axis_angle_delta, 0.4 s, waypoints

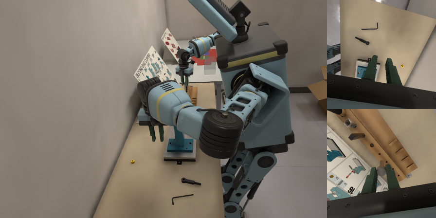R 328 -466 127, 1 0 -100, -89 45 0, 21. L 363 339 291, 0 0 -100, 100 1 0, 21. Base. Camera 174 1039 851, 18 -84 -52, -98 -15 -11

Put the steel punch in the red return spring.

right position: -0.3 13.9 5.2; rotation: 0.03 0.06 1.00 8.0; gripper: 0.0
left position: 0.0 0.0 0.0
base: 0.0 0.0 0.0
